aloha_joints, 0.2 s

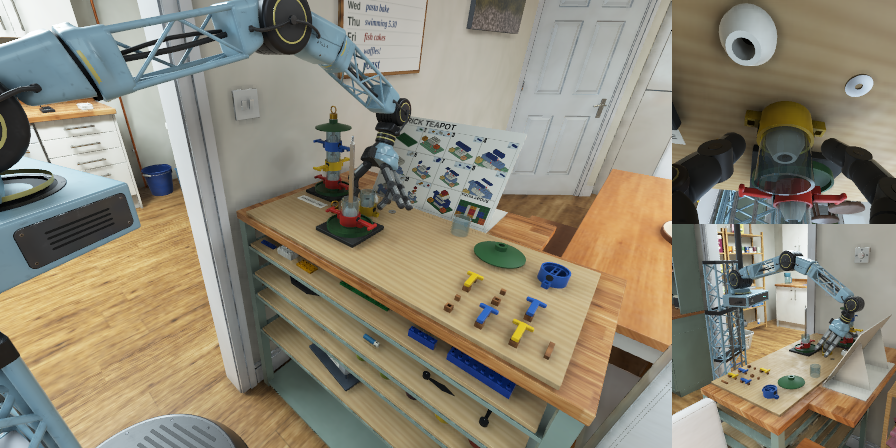R joints 21 71 -1 52 -5 84 80, 774 -297 57, -45 7 -89, -16 -99 0, 74, tips 0 -50 175, 30 124 157, 0 47 178, -30 123 159. Torso joints 635. Camera -103 -609 471, 79 38 -48, 44 -90 1
[0.358, 1.236, -0.009, 0.908, -0.083, 1.466, 1.399, 0.48, 0.000, -0.050, 0.175, 0.030, 0.124, 0.157, 0.000, 0.047, 0.178, -0.030, 0.123, 0.159, 0.635]

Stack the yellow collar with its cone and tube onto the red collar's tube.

[0.345, 1.332, -0.018, 0.751, -0.100, 1.618, 1.377, 0.49, 0.000, -0.050, 0.176, 0.030, 0.124, 0.158, 0.000, 0.047, 0.178, -0.030, 0.125, 0.157, 0.635]
